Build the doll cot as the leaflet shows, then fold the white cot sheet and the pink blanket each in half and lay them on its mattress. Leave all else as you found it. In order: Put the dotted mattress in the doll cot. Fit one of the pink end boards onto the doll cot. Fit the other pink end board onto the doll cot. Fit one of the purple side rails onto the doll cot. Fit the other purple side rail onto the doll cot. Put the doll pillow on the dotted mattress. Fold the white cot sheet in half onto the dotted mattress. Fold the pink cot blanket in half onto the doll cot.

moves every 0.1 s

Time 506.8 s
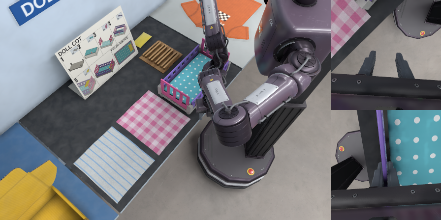C560 R562786452491599488422500562006e549677522 L551768397500600500600500507040e551662332

hold
R500502500499500501500
R500503499498500502514
R500502500
R501501500
hold
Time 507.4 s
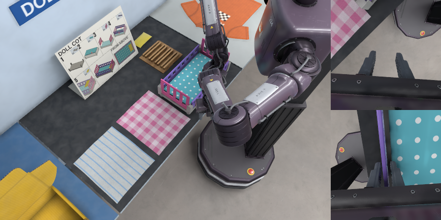C560 R562786452489599487422500562020e549677522 L551768397500600500600500507040e551662332

R501499500
hold
R501496501
R503488502
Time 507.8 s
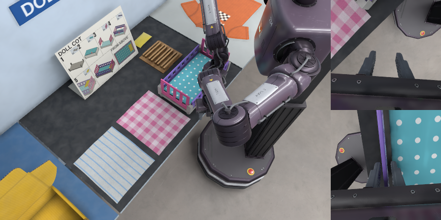C560 R562785452489599487422500562020e549677523 L551768397500600500600500507040e551662332

R504479503
R505467505
R505458508500500500503e503472512
R500459514501500499500e506468516
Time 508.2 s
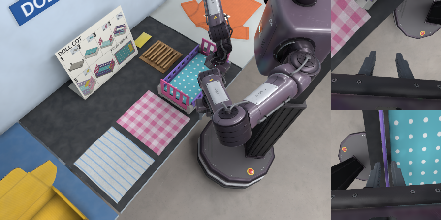C560 R563771454489598486422500562020e550669527 L551768397500600500600500507040e551662332

R494466522502500499509
R487481534
R481494544501499499506
R479500549501499498500
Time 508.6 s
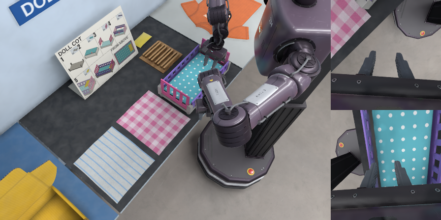C560 R557762468490599488421500562035e560659542 L551768396500600500600500507040e551663332

R478500549502500499507e543502540
R479500549502500499500e540503532
R479500548502499499506e534498523
R478500547502499499500e529502517
